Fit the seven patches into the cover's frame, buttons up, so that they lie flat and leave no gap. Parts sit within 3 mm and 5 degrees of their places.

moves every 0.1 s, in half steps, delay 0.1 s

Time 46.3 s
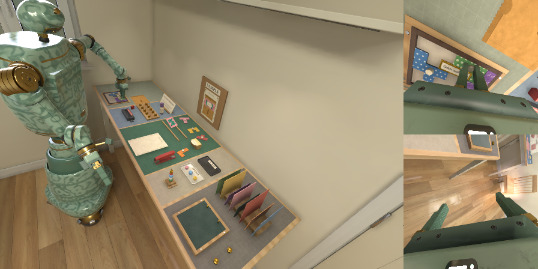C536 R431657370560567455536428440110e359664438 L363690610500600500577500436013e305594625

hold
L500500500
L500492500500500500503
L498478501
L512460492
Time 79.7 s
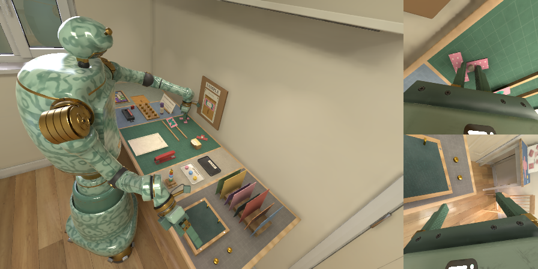C536 R515657322564567462542428444110e436663383 L497691555500600500479500402021e427619549

L499502498500500500479
hold
hold
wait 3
L498488501
L498468501
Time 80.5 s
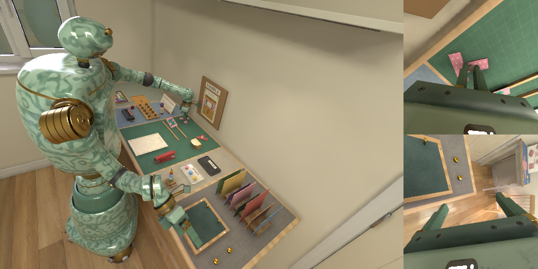C536 R515657322564567462542428444110e436663383 L497691554500600500479500402013e427619550

L488438502
L473416502500498500500
L443406505499496502500
L416408507499494502500
L394422507499492502500
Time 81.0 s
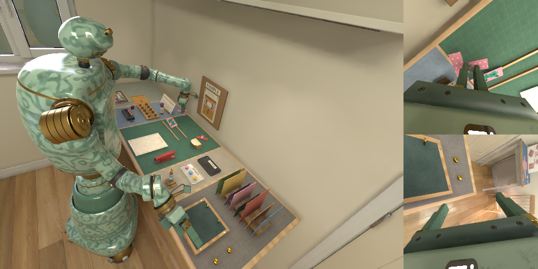C536 R515658322564567462542428444110e436663383 L489672555500600501481501402013e419612557

L383434508498492501500
L378446510498492501500
L374454513499492502500
L371464514499492502500
L367470517499492502500
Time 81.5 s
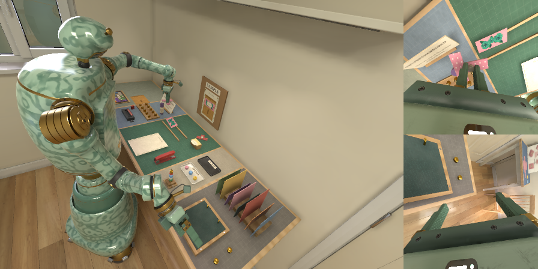C536 R515657322564567462542428444110e436663383 L459657558501600501488501401013e390598567

L367476522499492502500
L368482526499490502500e376434469
L369488529499490502500e380444457
L369492531498490501500e388452446
L371496537500492500500e396458440
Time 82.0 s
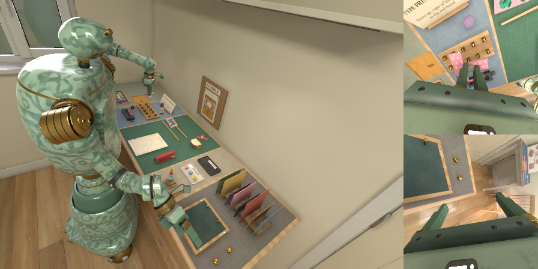C536 R515657322564567462542428444110e436664383 L425653564500600500496500400013e358581561

L370502541500492500500e405468435
L374508545501492502500e418480435
L376512546501490502500e429492438
L379516549501490502500e441502445
L380522553501492502500e453512454
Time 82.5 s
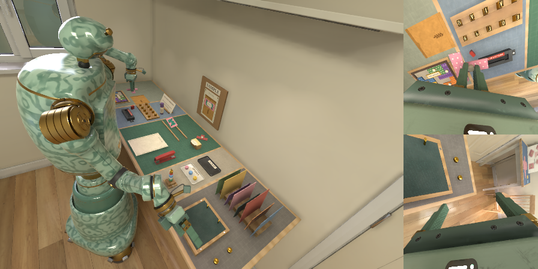C536 R515657322564567462542428444110e436664383 L392655575500600500504500400013e334574545

L383530554501492502500e461520462
L385538556501492502500e470528471
L390546557501492502500e480536483
L395554555501492502500e488544493
L407566551502492501500
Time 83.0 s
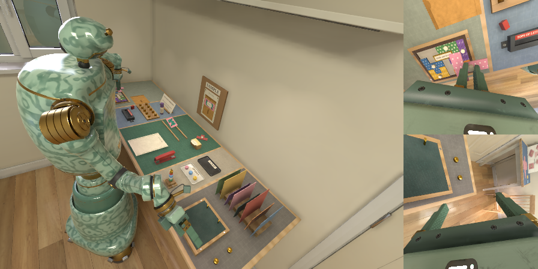C536 R515657322564567462542428444110e436664383 L362665589500600499511499401013e325580536

L420574545502494501500
L443574534502496501500
L467568521
L486550510
L497530505
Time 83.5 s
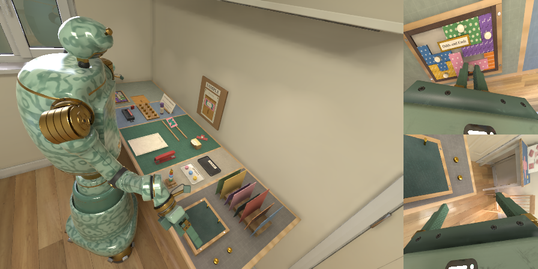C536 R515657322564567462542428444110e436664383 L346684598500600499515499401013e325594538

L501514502
hold
hold
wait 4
L500504500
L502510499e499514498
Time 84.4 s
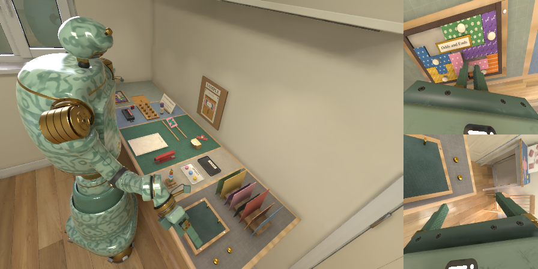C536 R515657322564567462542428444110e436664383 L346686598500600500515500401013e326596538

L500514500
L500514500500498500500
L500510500
L502506499
L500504500
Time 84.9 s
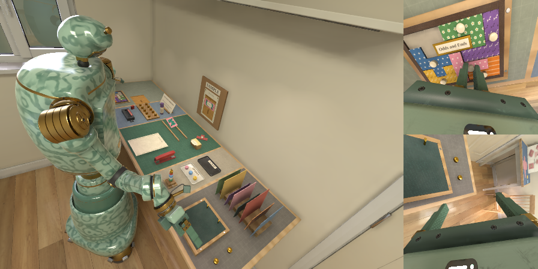C536 R515657322564567462542428444110e435663383 L346689598500600500516500401013e326599539

L498504501
hold
hold
hold
hold
hold
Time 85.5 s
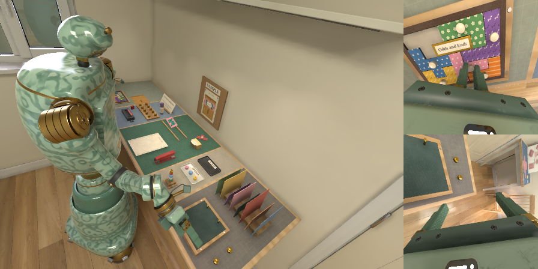C536 R515657322564567462542428444110e435663383 L346690598500600500516500401013e327600539

L499500498500500500510
L499500498500500500505
hold
L500498500
L500490500500500500503
L502478499
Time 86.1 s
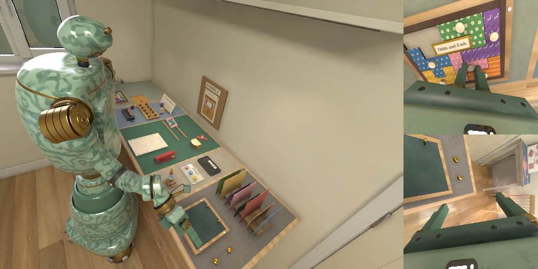C536 R515657322564567462542428444110e435663383 L346690598500600500516500401018e327599539

L518462490
L546450473
L577448458
L601456446e502458501
L613466438e512466511
